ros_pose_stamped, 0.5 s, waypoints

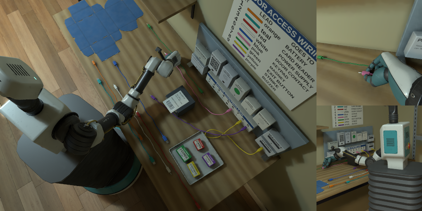R 685 -104 16, 23 60 -76, 93 -36 0, 1, tips 15 34 124, 17 56 126, 6 44 67, -10 40 59, -21 41 53. Base. Camera 68 -573 1216, 26 25 -93, 61 -79 -5
pose: {position: {x: 0.6854, y: -0.1045, z: 0.0164}, orientation: {x: -0.774, y: -0.532, z: -0.284, w: 0.194}}
gripper: {position: 0.0006}
thumb: {thumb_x: 0.0153, thumb_y: 0.0342, thumb_z: 0.1240}
index: {index_x: 0.0168, index_y: 0.0561, index_z: 0.1256}
middle: {middle_x: 0.0064, middle_y: 0.0437, middle_z: 0.0666}
ring: {ring_x: -0.0096, ring_y: 0.0399, ring_z: 0.0589}
little: {little_x: -0.0213, little_y: 0.0405, little_z: 0.0533}
base: {forward: 0.0000, left: 0.0000, turn_left: 0.000}

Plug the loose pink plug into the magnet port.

pose: {position: {x: 0.6672, y: -0.1481, z: 0.1082}, orientation: {x: -0.783, y: -0.503, z: -0.304, w: 0.204}}
gripper: {position: 0.0000}
thumb: {thumb_x: 0.0171, thumb_y: 0.0477, thumb_z: 0.1200}
index: {index_x: 0.0186, index_y: 0.0439, index_z: 0.1205}
middle: {middle_x: 0.0064, middle_y: 0.0447, middle_z: 0.0628}
ring: {ring_x: -0.0105, ring_y: 0.0416, ring_z: 0.0565}
little: {little_x: -0.0213, little_y: 0.0415, little_z: 0.0509}
